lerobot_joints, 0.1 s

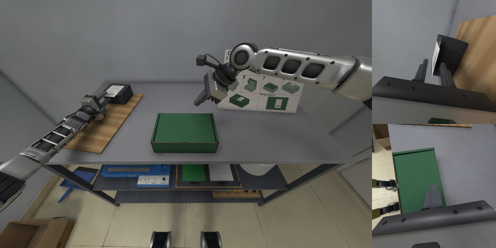R joints 92 36 -91 93 101 -58 -39, 513 -44 170, 18 52 -83, 98 -1 20, 0. L joints 37 44 -38 55 16 16 -51, 679 420 86, 99 -14 -1, -1 0 -100, 31. Torso joints 418. Base. Head 0 46. Camera 121 0 453, 70 0 -72, 0 -100 0
{"right_j1.pos": 92.4, "right_j2.pos": 36.4, "right_j3.pos": -91.1, "right_j4.pos": 93.2, "right_j5.pos": 101.2, "right_j6.pos": -57.8, "right_j7.pos": -38.7, "right_grip.pos": 0, "left_j1.pos": 36.7, "left_j2.pos": 44.1, "left_j3.pos": -37.6, "left_j4.pos": 55.1, "left_j5.pos": 16.1, "left_j6.pos": 15.9, "left_j7.pos": -51.4, "left_grip.pos": 28, "t1.pos": 418.2, "forward.pos": 0.0, "left.pos": 0.0, "turn_left.pos": 0.0, "pan.pos": 0.0, "tilt.pos": 45.8}

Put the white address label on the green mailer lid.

{"right_j1.pos": 92.5, "right_j2.pos": 36.4, "right_j3.pos": -91.1, "right_j4.pos": 93.3, "right_j5.pos": 101.2, "right_j6.pos": -57.9, "right_j7.pos": -38.6, "right_grip.pos": 1, "left_j1.pos": 38.7, "left_j2.pos": 42.6, "left_j3.pos": -38.8, "left_j4.pos": 51.8, "left_j5.pos": 14.9, "left_j6.pos": 17.2, "left_j7.pos": -50.6, "left_grip.pos": 28, "t1.pos": 417.8, "forward.pos": -0.1, "left.pos": 0.0, "turn_left.pos": 0.0, "pan.pos": 0.1, "tilt.pos": 45.6}
